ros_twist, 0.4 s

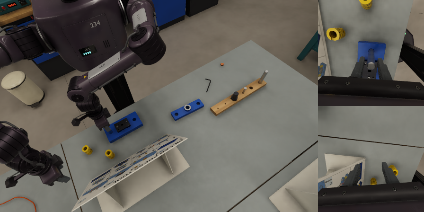R 479 -314 167, 0 0 -100, -95 -30 0, 52. L 321 -114 97, 1 0 -100, -100 -9 -1, 30. Base. Camera 792 17 856, -51 16 -85, 42 90 -9

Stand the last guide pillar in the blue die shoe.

right_twist: {linear: {x: 0.000, y: 0.000, z: 0.000}, angular: {x: 0.00, y: 0.00, z: 0.00}}
right_gripper: {position: 0.052}
left_twist: {linear: {x: 0.000, y: -0.002, z: 0.068}, angular: {x: 0.00, y: 0.00, z: 0.00}}
left_gripper: {position: 0.030}
cmd_vel: {linear: {x: 0.000, y: 0.000}, angular: {z: 0.000}}
